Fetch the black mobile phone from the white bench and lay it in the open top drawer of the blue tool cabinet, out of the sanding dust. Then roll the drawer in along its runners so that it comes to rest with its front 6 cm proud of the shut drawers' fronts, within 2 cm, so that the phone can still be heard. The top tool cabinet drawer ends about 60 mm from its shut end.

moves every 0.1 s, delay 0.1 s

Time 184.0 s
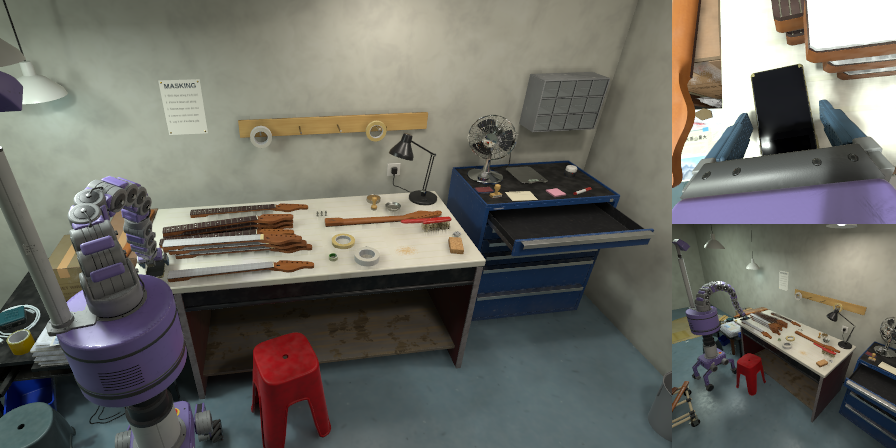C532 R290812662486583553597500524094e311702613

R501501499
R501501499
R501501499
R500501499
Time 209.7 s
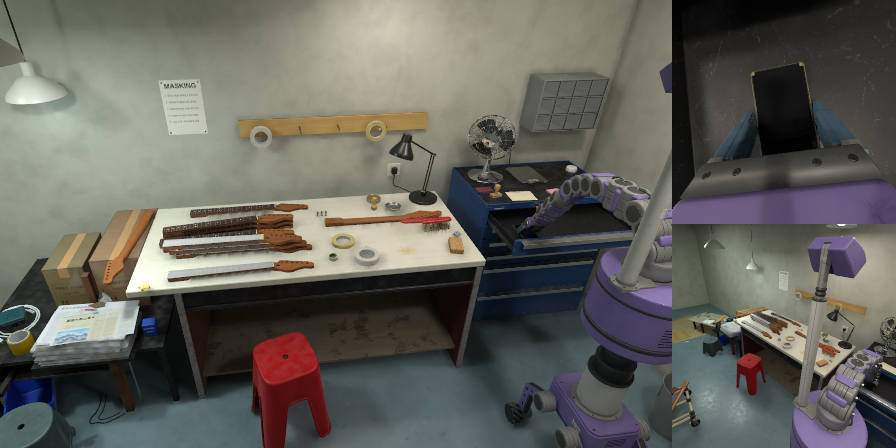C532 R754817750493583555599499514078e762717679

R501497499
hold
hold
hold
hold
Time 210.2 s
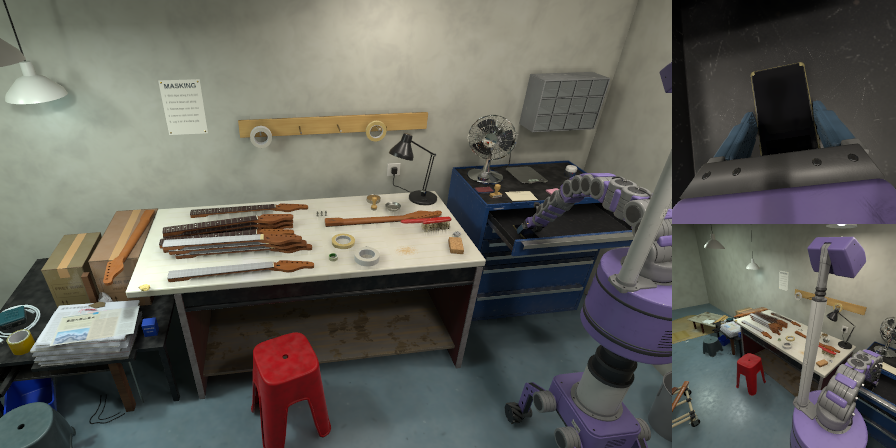C532 R754817750493583555599499514078e762717679

R500498499500500500515
hold
hold
hold
hold
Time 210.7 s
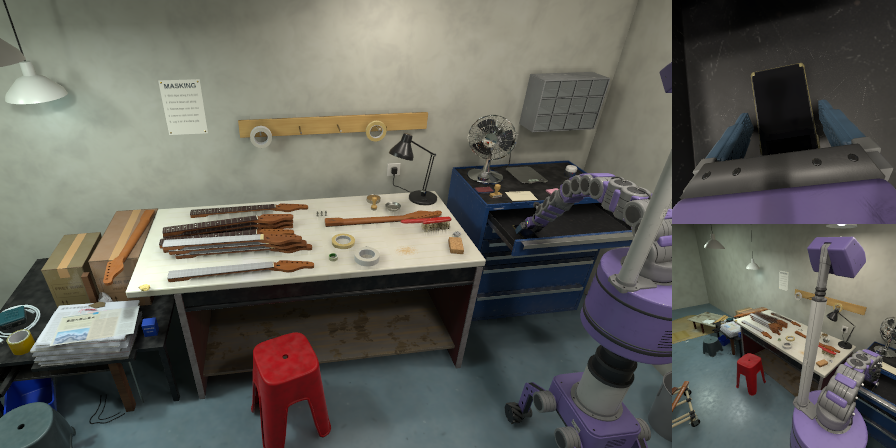C532 R753817750493583555599499514093e761717679

R501494498
R501487498
R501477497
R501469496
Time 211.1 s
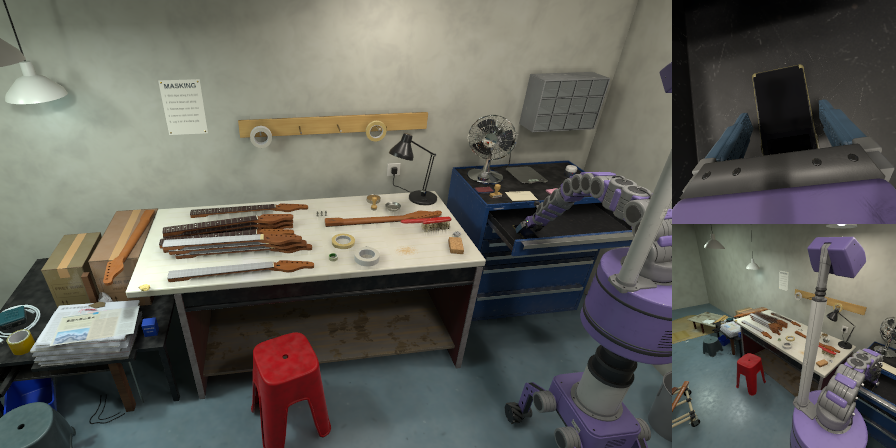C532 R753814750493583555599499514093e762714679

R502459494
R502453492
R501465486
R498479486
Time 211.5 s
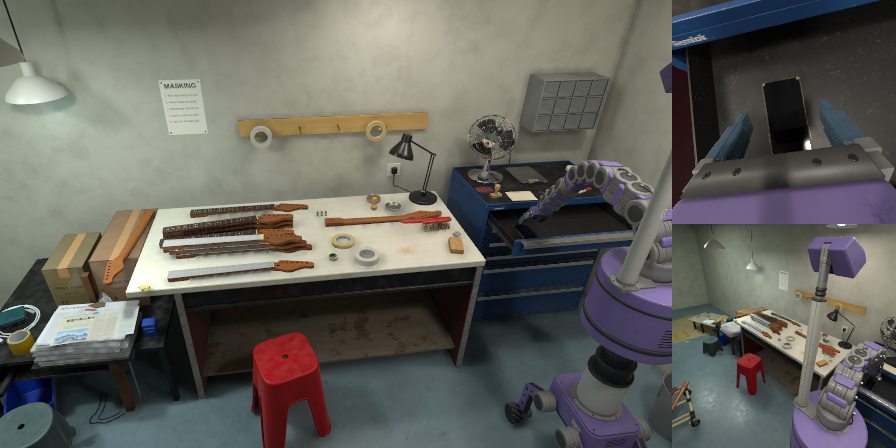C532 R754798747493583555599499514093e762698676

R499489484499500500500
R501489485
R502489484
R502492474498500500500
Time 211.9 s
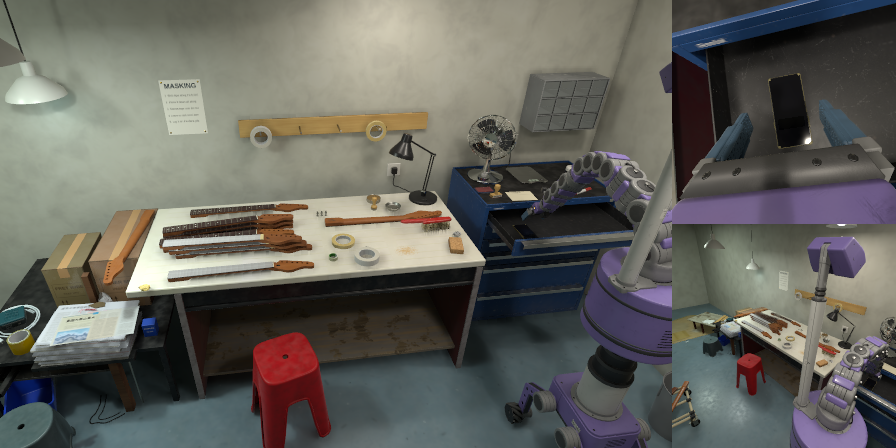C532 R753791741492583556599500514093e764688673

R499493462
R499497452
R500499449
R500500449498500500500
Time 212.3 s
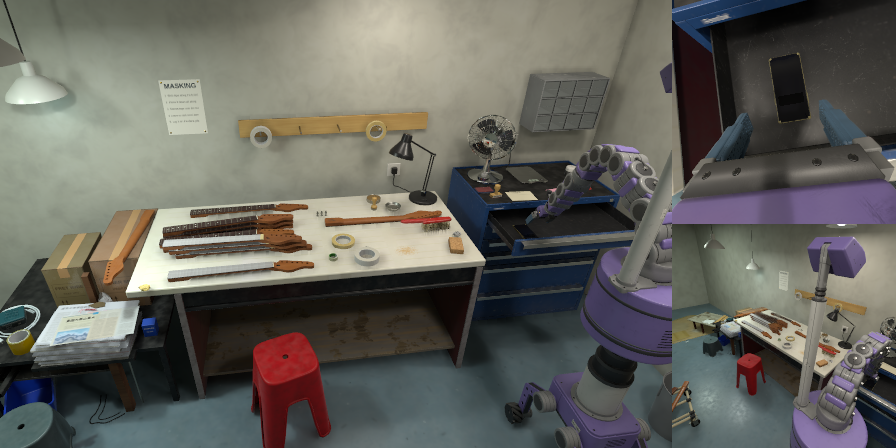C532 R753788726492583555599500514093e765681667

R499501449
R499499450
R499500449498500500500
R499509452
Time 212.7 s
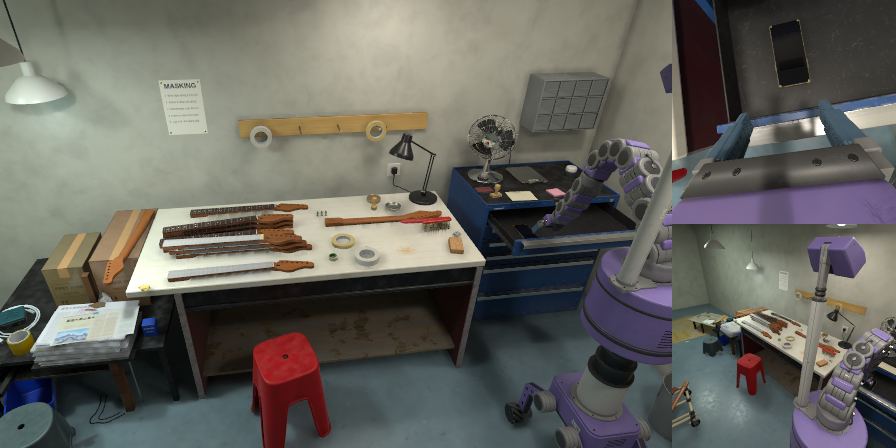C532 R753788704492584554599500514093e768677659

R499519461
R499526476
R499528490
R500523499
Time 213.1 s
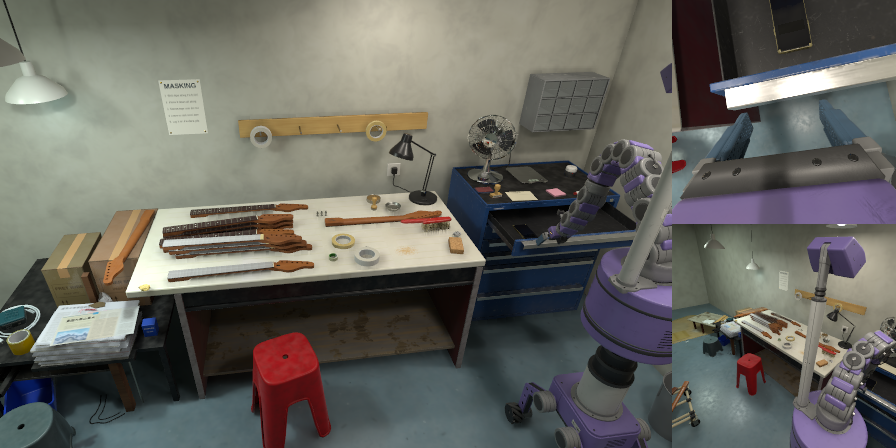C532 R752795688492585553599500514093e771684656

R501515500
R501507500e520515496
R501503499e519509495
Re506504498
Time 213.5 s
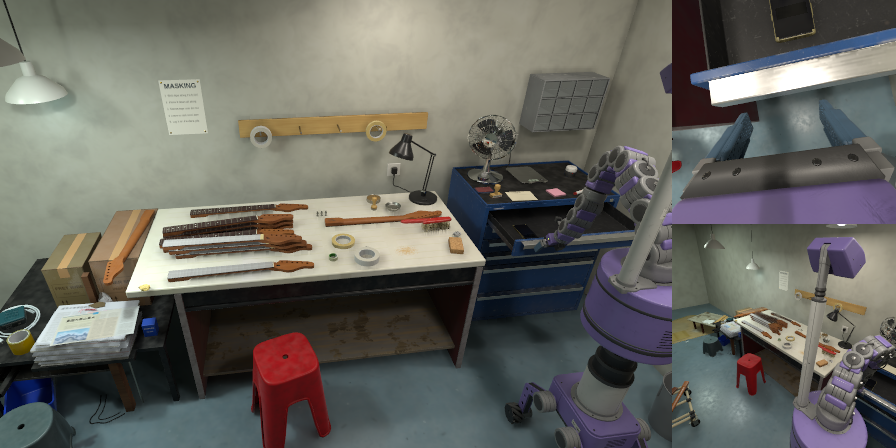C532 R752803688492585552599500514093e774693657

hold
hold
hold
R500498503
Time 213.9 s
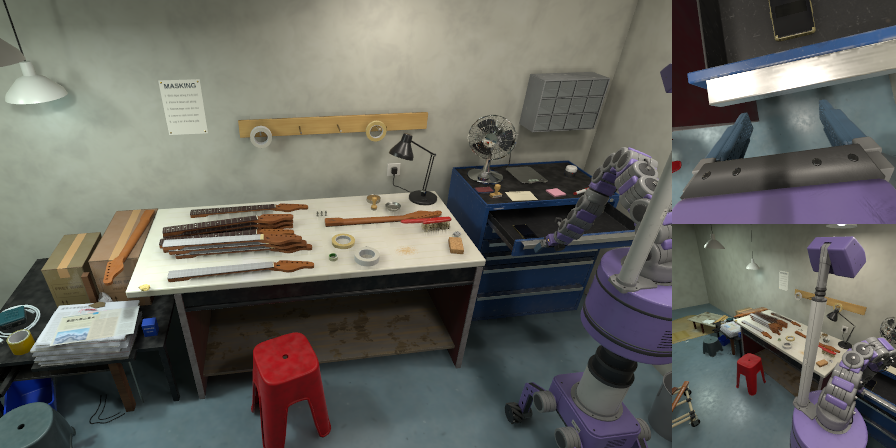C532 R752804688492585552599500514093e776694656

R500498506
R500498507
R500498506
R499498506
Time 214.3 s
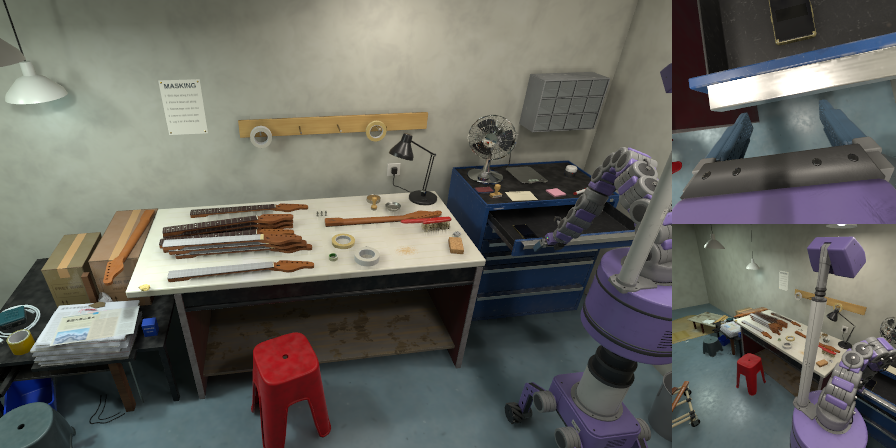C532 R752803690492585552599500514093e775693657

R499498506
R499499507
R499499510501500500500
R498499515
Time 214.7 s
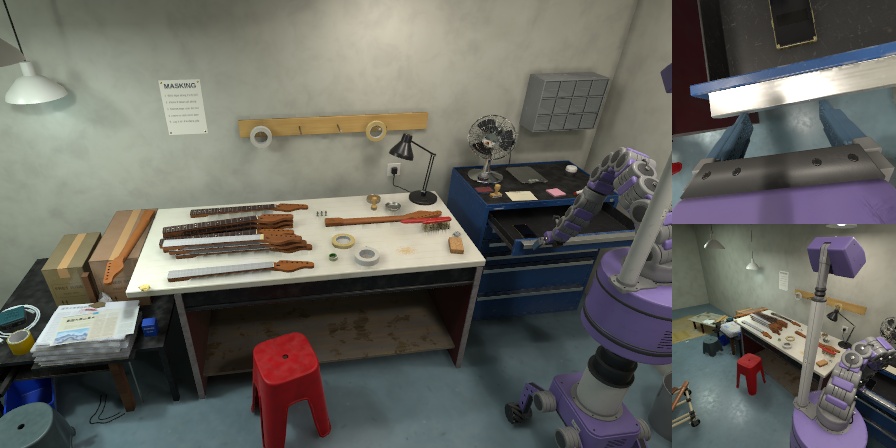C532 R751803693492585552599500515093e774693658

R498498519
R497498524502501500500
R496498527
R496497530503501500500
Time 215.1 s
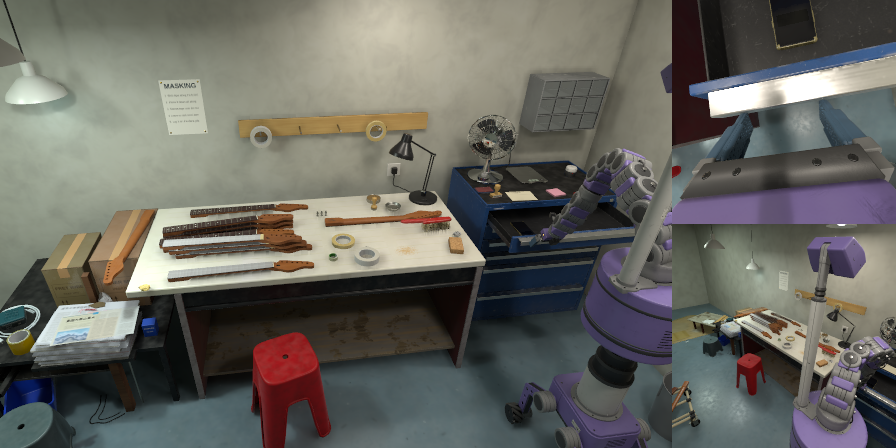C532 R750804701492584553599500515093e771693660

R497497532
R497497531502500501500
R496497531503500501500
R497497531503501501500
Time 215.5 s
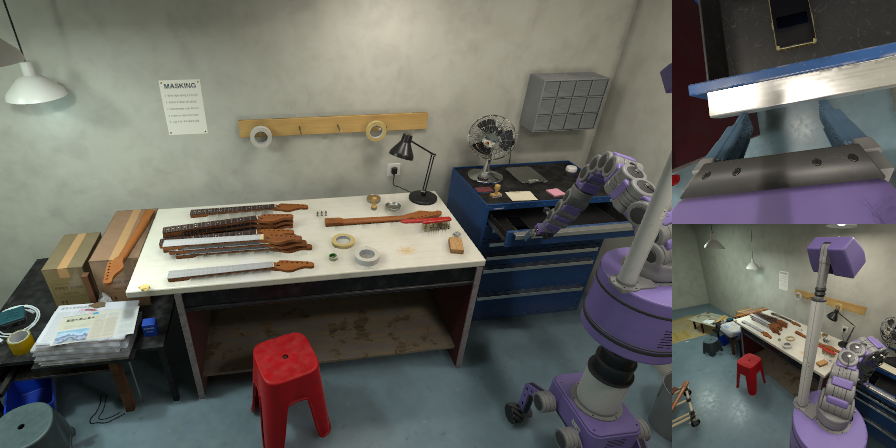C532 R748804714492584554599500515093e765695663

R497497531503501501500
R496497532
R496497531503501500500
R497497524
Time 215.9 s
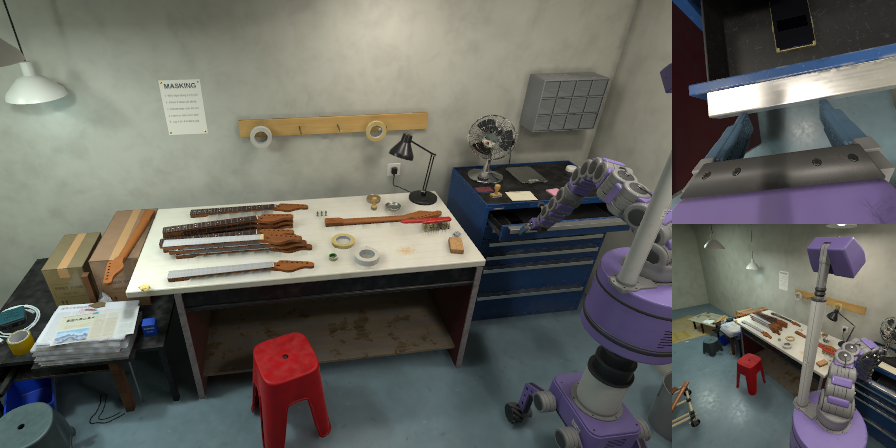C532 R747804727491582556599500515094e759699666

R498497518502501501500
R498497514
R498498514502500501500
R498499515
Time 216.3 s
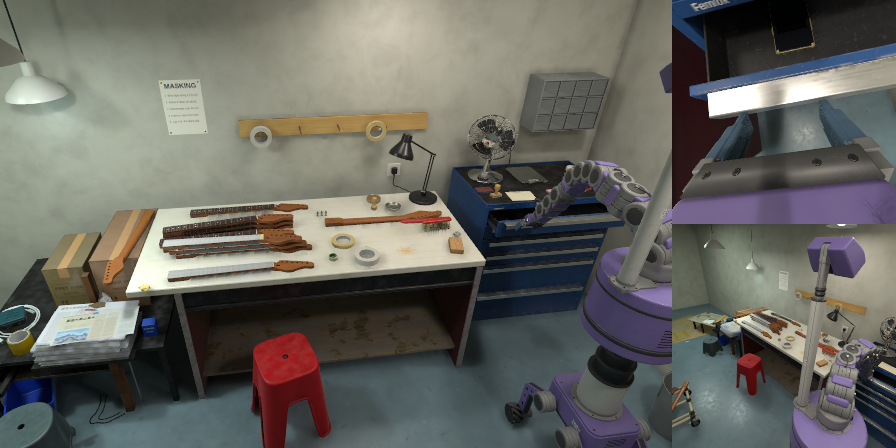C532 R745803738492581558599499515093e756701671

R498499515
R497499515501500501500
R497498516
R498498514501501501500
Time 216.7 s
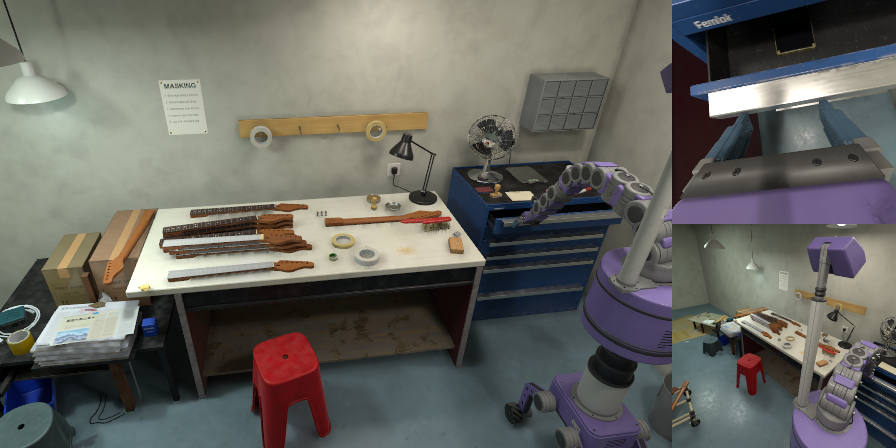C532 R744804745491580559599500515093e755703675

R499498512
R500498509502500500500
R501498506
R501498502
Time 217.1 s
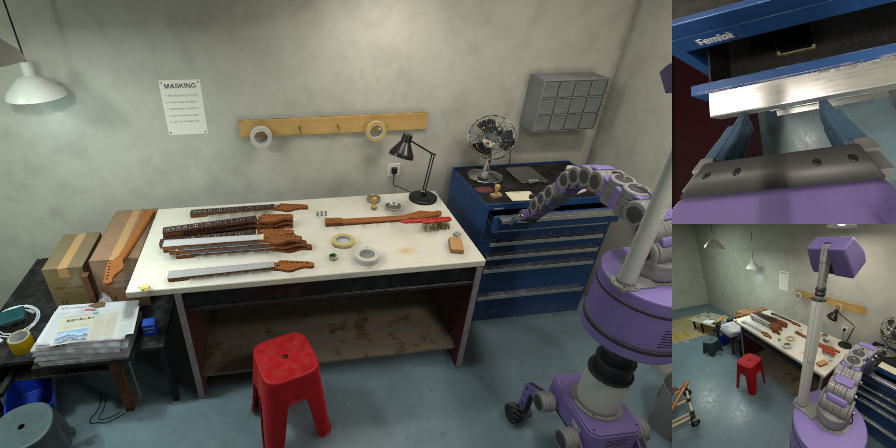C532 R743804750491579560599500515094e754706676

R501498502
hold
hold
R501498498
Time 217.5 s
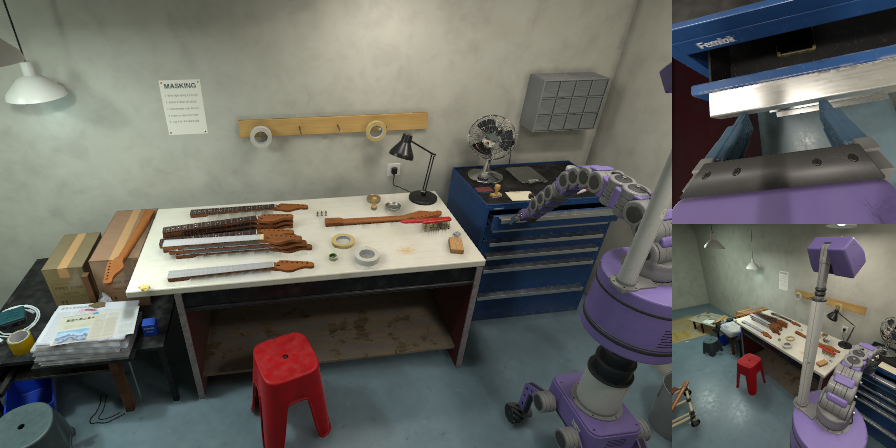C532 R743804751491579560599499515093e754706677

R502497491
R503495480
R507489467
R509481459
